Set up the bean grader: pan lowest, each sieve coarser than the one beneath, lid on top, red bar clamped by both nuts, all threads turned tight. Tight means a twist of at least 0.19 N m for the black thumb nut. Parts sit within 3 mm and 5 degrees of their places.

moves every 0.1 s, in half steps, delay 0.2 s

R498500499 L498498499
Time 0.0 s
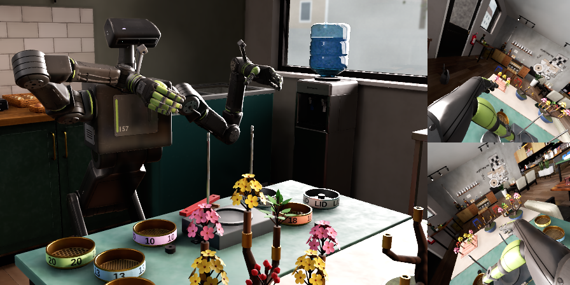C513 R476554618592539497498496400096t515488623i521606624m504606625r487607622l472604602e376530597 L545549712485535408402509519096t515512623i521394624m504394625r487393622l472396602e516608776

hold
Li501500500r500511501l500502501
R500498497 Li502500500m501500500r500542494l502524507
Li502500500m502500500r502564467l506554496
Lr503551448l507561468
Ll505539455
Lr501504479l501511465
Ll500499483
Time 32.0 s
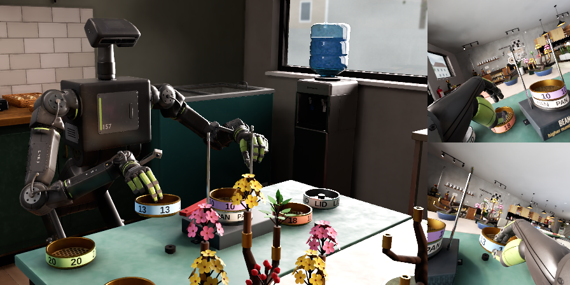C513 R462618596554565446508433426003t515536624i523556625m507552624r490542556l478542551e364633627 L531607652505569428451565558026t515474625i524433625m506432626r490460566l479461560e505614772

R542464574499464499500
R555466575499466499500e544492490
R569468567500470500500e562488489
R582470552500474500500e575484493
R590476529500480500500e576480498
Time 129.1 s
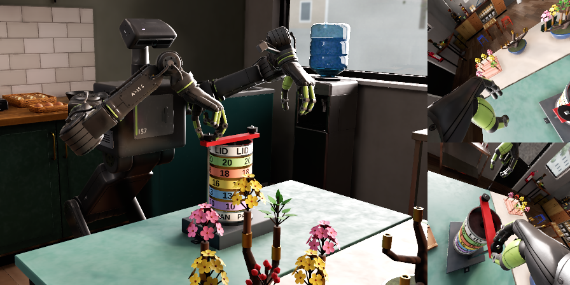C513 R497574589500600500600500496021t513529624i524565625m505565625r490540559l479540554e414569575 L558560623490600501431492572045t515484624i524423625m506423625r490460566l478461560e555536713

R501496501500600500500t507528490r500501499l500501498e521420510
R499496501500600500500e522392520
R499496501500600500500t511528490i498490497r500501499e528382531
R497496503501600501500e541384547
R497496503501596501500t513528490m500484494r499501499e546394556
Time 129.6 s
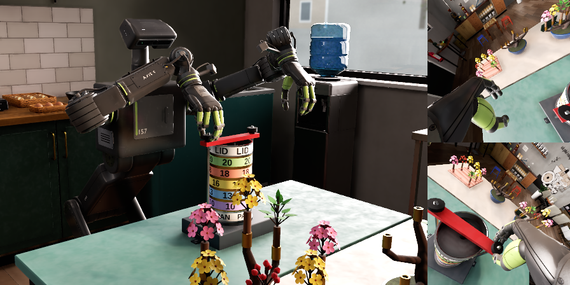C513 R498574589500600500560500420021t509528624i524564625m506566625r490542557l478542551e418553577 L558560623490600502431492572045t515484624i524423625m506423625r490460566l478461560e555536713

R497496503500582500500e543416556
R496496501500562500500t515527490i497490497m499483493e535442547
R494496503500534500500
Rt516527490m498482492r500501500
hold
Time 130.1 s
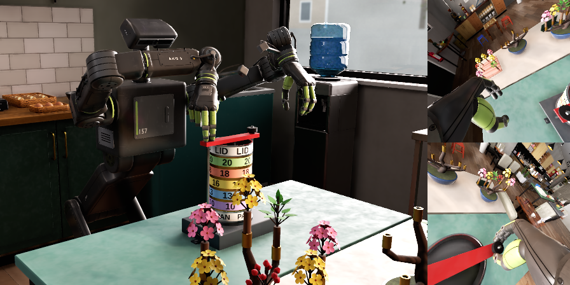C513 R498574589500600500491500400020t509530624i524563625m507567626r490542556l478542551e428528590 L559560623490600501431492572045t515484624i524423625m506423625r490460566l478461560e555536713

Rt517527490i498489496
R496498501500500500500
hold
hold
hold
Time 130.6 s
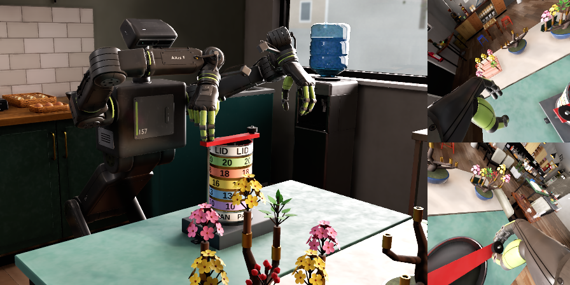C513 R498574589500600499483499402021t512529624i524563625m506566626r490543556l478542551e429527591 L558560623490600501431492572045t515484624i524423625m506423625r490460566l478461560e555536713

R497498500500500500500t516528489i497489496
hold
hold
hold
R496496501501502499500t512523492i498491497m500486494e499496501
R494496503504500499500t505509498i499497499m500495498e496490504
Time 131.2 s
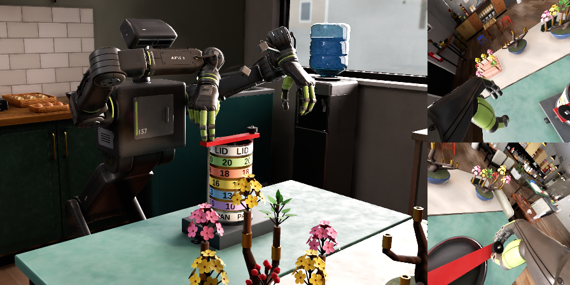C513 R498574589500600498484498401021t514529624i524563625m505566626r490543556l478542551e429527591 L558560623490600501431492572045t515484624i524423625m506423625r490460566l478461560e555536713

Rt500499500i500501500m500501500
Rt500497500i500503500m499503500
Rt500495500i500504500m500504500
Rt501491500i499509500m500507499r500500503l500499501
Rt501493500i499509500m501504499r500498506l501498505
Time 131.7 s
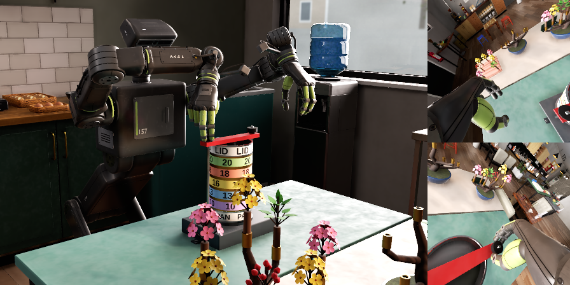C513 R498574589500600500484500401025t513527624i525566625m506569626r490543556l478542551e428526591 L558560623490600501431492572045t515484624i524423625m506423625r490460566l478461560e555536713

Rt501496500i499506500r500499504l500498504
Ri500501500r500498505l501499506
Ri500498500r500498503
R497494500t501497500i500502500m500503500r500498503l501499504 L493496499
R496476501r500500502l500500502e498480513 L476496496500492497500
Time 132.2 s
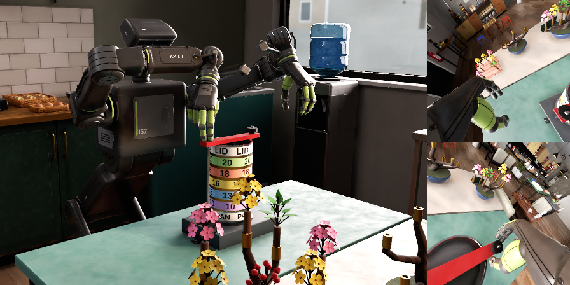C513 R498573589500600500484500401040t514520624i524575625m506574625r490541562l478540556e428526591 L558560623490600501431492572045t515484624i524423625m506423625r490460566l478461560e555536713

R496458501r500500502e491462523 L458496491500484497500
R486452500497492497500l500500501e472458520 L448494490501476496500
R473458495494484491500t500499500e449464508 L445496490501470496500
R459472490493478487500e428480489 L444498488501466496500
R452486488493472487500e417498475 L445500487501466496500
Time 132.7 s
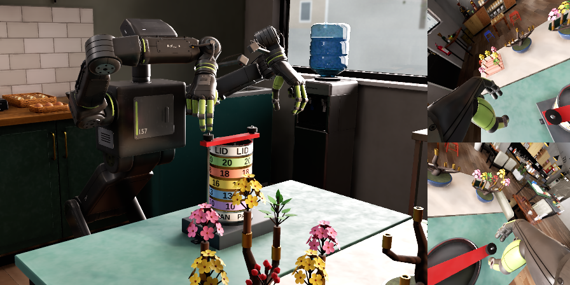C513 R496566589502600499488499401045t515517624i524577625m506577625r490540566l478539560e425520595 L550560621492600501421494561045t515484624i524423625m506423625r490460566l478461560e553533710

R449494488492470486500e413510471 L456500487501466496500
R451494490490468484500 L468502493501466496500
R451494490492468486500 L479500496501466496500e471472467
R451494490490470487500e410542474 L483500497501466496500e465466473
R451494490490470487500 L472504494501468496500e459464470
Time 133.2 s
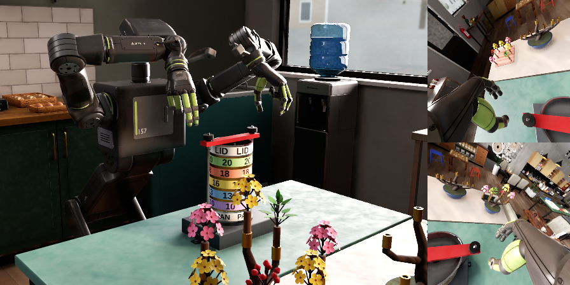C513 R486563586514599494511493401046t515516624i524577625m506577625r490540566l478539560e403519589 L540561619496600500407497536045t515484624i524423625m506423625r490460566l478461560e547526700

R451496490492470486500 L456512490501472496500e454466464
R451496490492470486500 L444522485500482497500e452466466
R451496490492470486500 L441530485500492500500e461478468
R451494490492470486500 L459532493500496500500e480494477
R453494490492470486500 L484532498t500495500i500504500m500505500e497506486
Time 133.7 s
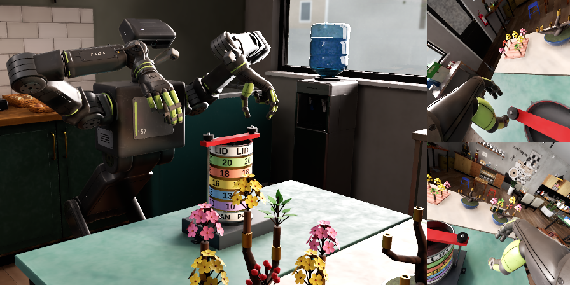C513 R472562582530595493540481410046t515516624i524577625m506577625r490540566l478539560e378531585 L529565616500600500400500510045t515484624i524423625m506423625r490460566l478461560e536517692

R455494491490468487500 L500530503
R455496491490468487500 L503526503i500504500m500505500
R453496490492470486500 L500514503t500497500i500504500m500505500
R451496490492470486500 Lt500497500i500504500m500505500
R456494492492472489500 L500498503i500504500m500505500
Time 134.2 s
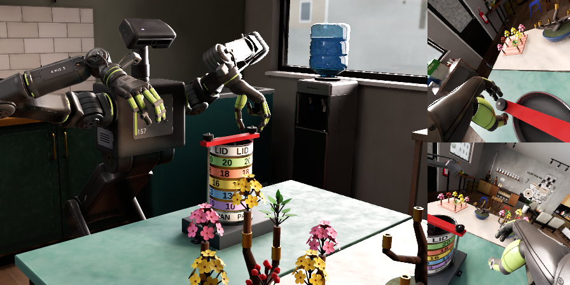C513 R461561579543590495559469425046t515516624i524577625m506577625r490540566l478539560e354550589 L526573615500600501400500509037t515479624i524427625m506428625r490460566l478461560e534518688

R465496493493478490500 Lt500497500i500504500m500500499
R482498496496488493500 Lt500497500i500499500m500500499
R494498500 Lt500497500
Lt500497500
Lt500497500
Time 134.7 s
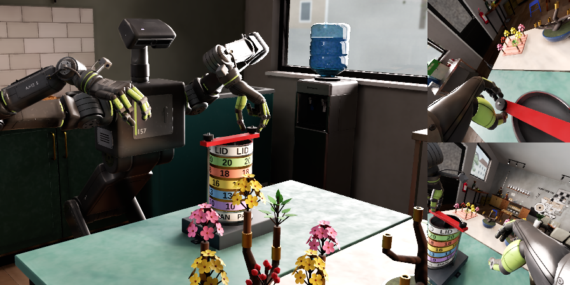C513 R451560577553585500569457441046t515516624i524577625m506577625r490540566l478539560e341563598 L526574615500600501400500509030t515475624i524429625m506430625r490460566l478461560e534518688

Lt500497500
Lt500501500
Lt500495499i500504499m500503499r500500499l501500499
Lt501487496i499508498m500508497r500500497l501500497
Lt502477492i499512497m500512496
Lt502481494i499510498m500510497r500500497l501500497
Lt502481494i499510498m500511497r500500497l501499497
R501496504 Li498510498
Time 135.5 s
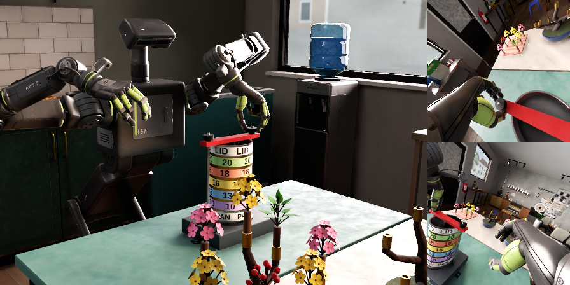C513 R452560577553585500569458441046t515516624i524577625m506577625r490540566l478539560e341563598 L526574615500600501400500509023t515469623i524431625m506431625r490460564l479461557e534518688

Lt503480493m500512496r500500497l500500498
Lr500499497l500500498
Lt503479492i498511497l500500498
Lr500499497l500499498
L500498503500514500500t503478492i499512497m499512495
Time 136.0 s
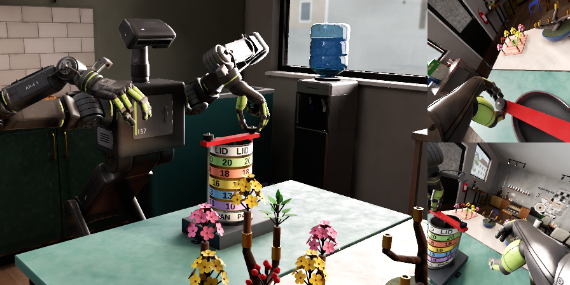C513 R452560577553585500569458441046t515516624i524577625m506577625r490540566l478539560e341563598 L526574615500600501400500509022t515469623i524431625m506431625r490460560l479460554e534518688

L500498503500540500500
R501498504 L501498501500566500500r500499499l500499499
L503498500500586500500e549522564
L503498500497598500500
L501498499497600500500t497478492m501509497r499499499
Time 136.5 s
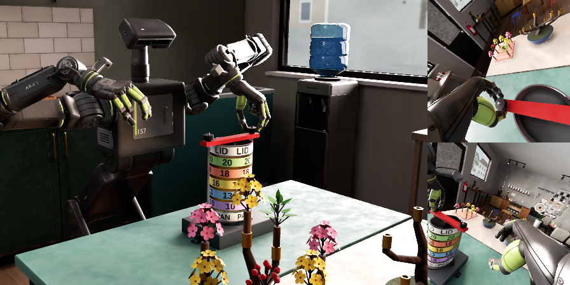C513 R452560577553585500569458441046t515516624i524577625m506577625r490540566l478539560e341563598 L526574615500600501404500528021t517468623i524432625m505432624r490459557l478459552e539520693

L501500499500600500500
L500500497500600500500e541554544
L500500497497586500500t495478491
L499500499497562500500
L497500497500542500500t493477491m501507497
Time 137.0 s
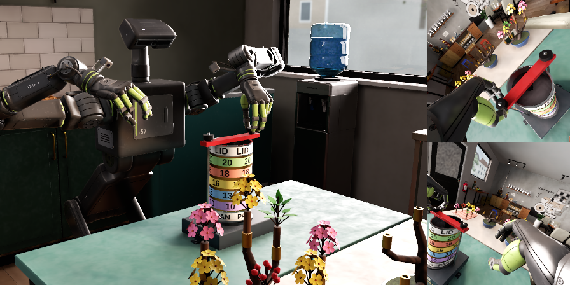C513 R452560578553585500569458441046t515516624i524577625m506577625r490540566l478539560e341563598 L526573616500600502460499592020t520469624i524432625m505434624r490457556l478459551e552532709

L497502497500536500500t491478491
L496502499499534501500
L496502499499534501500
L496502499501534501500t490478492
L496502499501530501500e503510492
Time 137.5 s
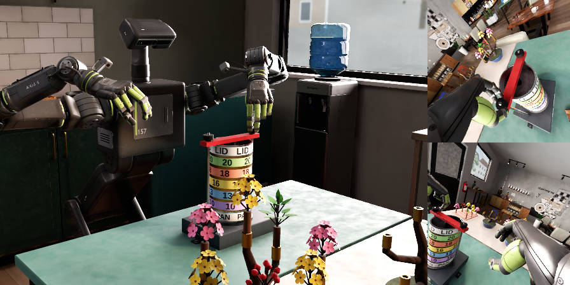C513 R452560578553585500569458441046t515516624i524577625m506577625r490540566l478539560e341563598 L526573616500600500507500600020t521469623i524432625m505435624r489457556l478459551e556539711

L496502499500526500500t489478492
L494502500500526500500
L494502500500526500500t488478491m501506498
L494502500501524501500
L494502500501520501500t487478491i499510497
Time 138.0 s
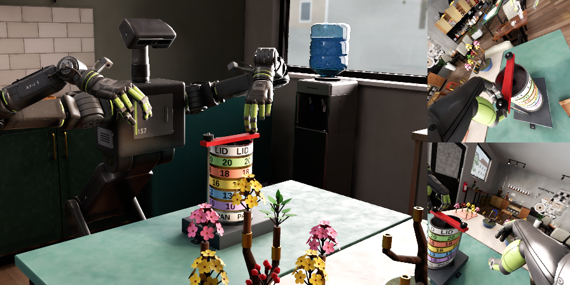C513 R452560577553585500569458441046t515516624i524577625m506577625r490540566l478539560e341563598 L526573616500600500533500594020t521469624i524432625m505435624r489457556l478459551e557542709

hold
L494504500500506500500
hold
hold
L499498501500500500500
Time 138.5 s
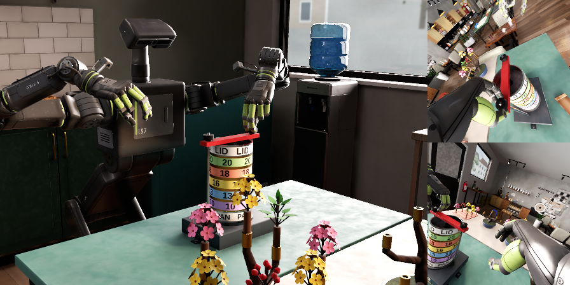C513 R452560577553585500569458441046t515516624i524577625m506577625r490540566l478539560e341563598 L526573616500600500544500590020t520469624i524432625m505435624r489457556l478459551e557544708

hold
hold
hold
L499498501500500500500
hold
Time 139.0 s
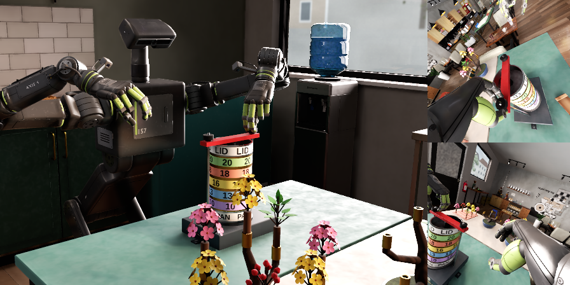C513 R452560577553585500569458441046t515516624i524577625m506577625r490540566l478539560e341563598 L526573616500600499543500590021t519469623i524432625m505434625r489457556l478459551e557544708

hold
hold
L497500500501504501500t495484495i500508498m501506498
L496504499t497494498i500503499m501502499
L496504499501504501500t500501500i500499500m500499500
L494502500t499503500i500496500m500496500
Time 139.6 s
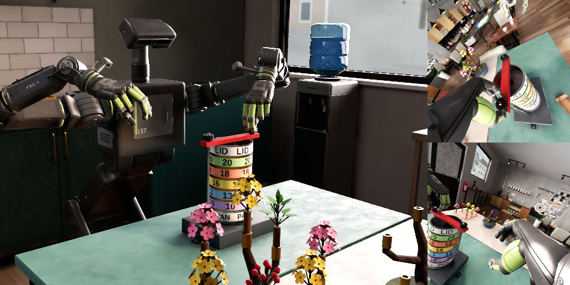C513 R452560577553585500569458441046t515516624i524577625m506577625r490540566l478539560e341563598 L526573616500600500543500590021t519469624i524432625m505434625r489457556l478459551e557544708

Lt498504500i500494500m500494500
Lt496508500m501493500r500500503l500500503
Lt495508501i500499501r500501504l500501503
Lm501498501r500502507l501502506
Lt498502500r500501504l501501503
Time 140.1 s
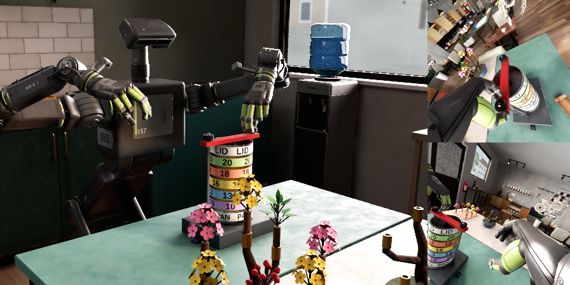C513 R452560577553585500569458441046t515516624i524577625m506577625r490540566l478539560e341563598 L525573615500600500544500590032t518475624i524426625m505429624r489457556l478459552e557544708

Lr500499503l500500503
L500494503t500503500i500496500m500496500r500500502l500500502
L500476503
L500454506
L507450518494492503500r500500501l501500501
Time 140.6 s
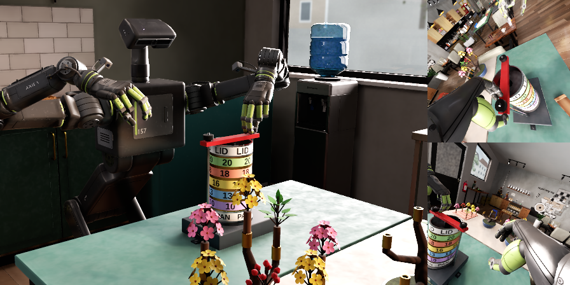C513 R452560577553585500569458441046t515516624i524577625m506577625r490540566l478539560e341563598 L526573615500600501544500590041t515481624i524425626m506425625r490459564l478460558e557544707

L514460534490482507500r500500501
L521474550487474510500
L525486557483472511500r500501501l500501501
L528494560483470511500e506516595
L526496561484468513500
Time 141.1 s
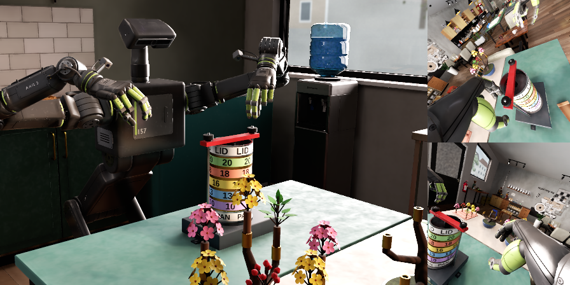C513 R452560577553585501569458441046t515516624i524577625m506577625r490540566l478539560e341563598 L528563621496600494533507594045t515483625i524423626m506423625r490459565l479460559e558542716

L525494560484468513500
L523494558483468511500
L523494558483468511500
L523496558484468513500
L523496558484470513500
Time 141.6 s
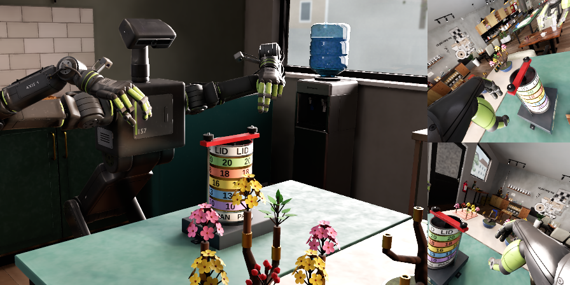C513 R452560577553585500569458441046t515516624i524577625m506577625r490540566l478539560e341563598 L535562636489597476503524597046t515484625i524423626m506423625r490460566l478461560e558549741

L523494558483470511500
L525496557483470511500
L523496555484470513500
L521498553486472511500
L517496543489476508500
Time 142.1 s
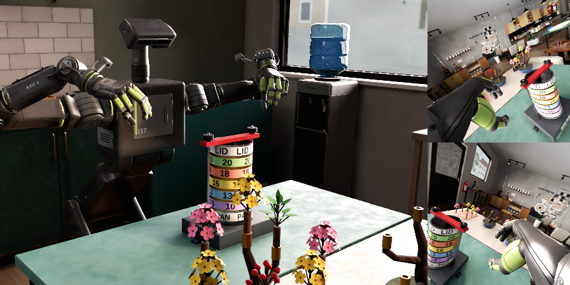C513 R452560578553585500569458441046t515516624i524577625m506577625r490540566l478539560e341563598 L542561650489590458472538588046t515484625i524423626m506423625r490460566l478461560e551559762

L510496524494486506500
hold
hold
hold
L501500499
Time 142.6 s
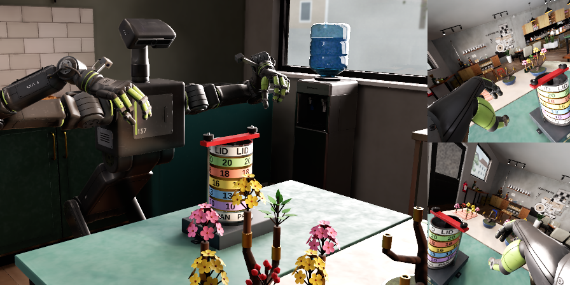C513 R452560578553585500569458441046t515516624i524577625m506577625r490540566l478539560e341563598 L545560659490585448455542578046t515484625i524423626m506423625r490460566l478461560e545565772

hold
L501500499
L501500496
hold
hold
L500500500
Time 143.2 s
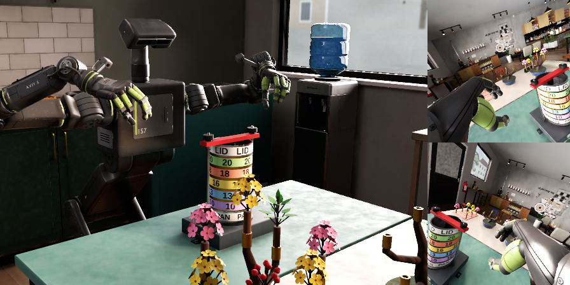C513 R452560578553585500569458441046t515516624i524577625m506577625r490540566l478539560e341563598 L546560658490585449455542579046t515484625i524423626m506423625r490460566l478461560e545564771

hold
hold
hold
hold
hold
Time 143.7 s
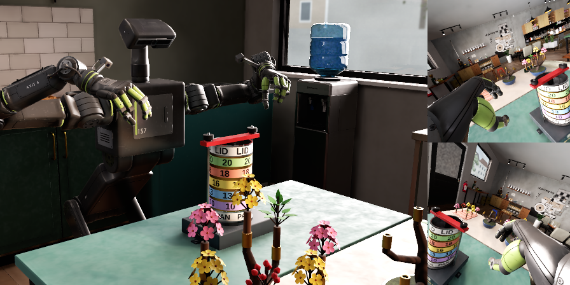C513 R452560578553585500569458441046t515516624i524577625m506577625r490540566l478539560e341563598 L546560658490585449455542579046t515484625i524423626m506423625r490460566l478461560e545564771

hold
hold
hold
hold
hold
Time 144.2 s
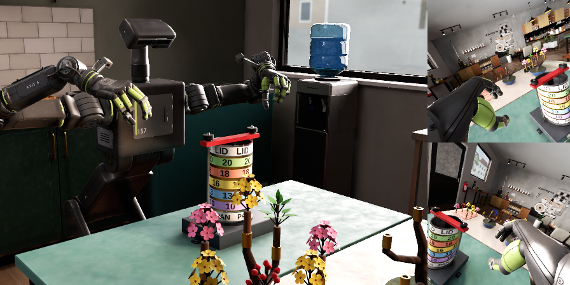C513 R452560578553585500569458441046t515516624i524577625m506577625r490540566l478539560e341563598 L546560658490585449455542579046t515484625i524423626m506423625r490460566l478461560e545564771

done
